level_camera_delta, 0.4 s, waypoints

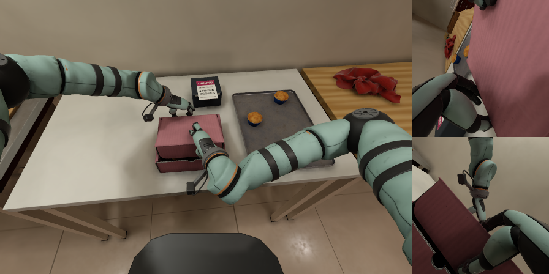R -27 459 310, -19 85 50, -29 -53 79, 66, tips 12 1 106, 20 78 107, 5 80 105. L -88 508 466, -4 97 23, -99 0 -16, 30, tips 13 -18 104, 18 -61 105, 3 -60 105. Base. Head 0 50. Camera 571, 0 81 59, 100 0 0

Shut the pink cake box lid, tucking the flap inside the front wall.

R501507496478500492497t501503500i500503499m500500500 L500500500500500500500t500500500i500499500m500500500 B500500500
